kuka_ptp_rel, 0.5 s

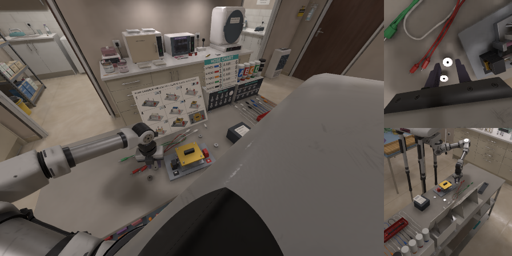R joints -39 104 101 128 86 73 -51, 590 -144 38, 0 1 -100, -59 -81 -1, 36. Torso joints 656. Base. Camera 230 -56 601, 53 -49 -69, -68 -73 0

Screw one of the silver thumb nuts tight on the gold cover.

PTP_REL {A1 0.86, A2 -1.57, A3 2.96, A4 -0.53, A5 2.95, A6 -1.39, A7 -0.62}
